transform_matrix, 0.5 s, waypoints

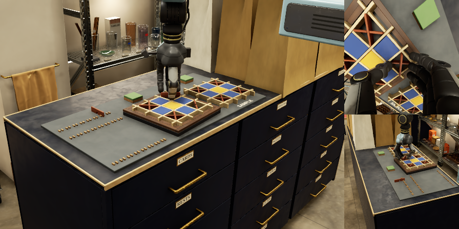R 648 12 67, 3 -3 -100, 74 -67 4, 39, tips 0 -35 175, 30 27 178, 0 27 178, -30 27 178. Base. Camera -177 997 574, 58 -70 -42, -76 -64 2
matrix: 0.670 0.741 0.033 0.648 0.742 -0.670 -0.025 0.012 0.003 0.042 -0.999 0.067; gripper: 0.039; thumb: 0.000 -0.035 0.175; index: 0.030 0.027 0.178; middle: 0.000 0.027 0.178; ring: -0.030 0.027 0.178
base: 0.000 0.000 0.000

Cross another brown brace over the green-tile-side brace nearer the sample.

matrix: 0.670 0.741 0.033 0.647 0.742 -0.670 -0.026 0.012 0.003 0.042 -0.999 0.080; gripper: 0.040; thumb: 0.000 -0.035 0.176; index: 0.030 0.028 0.178; middle: 0.000 0.028 0.179
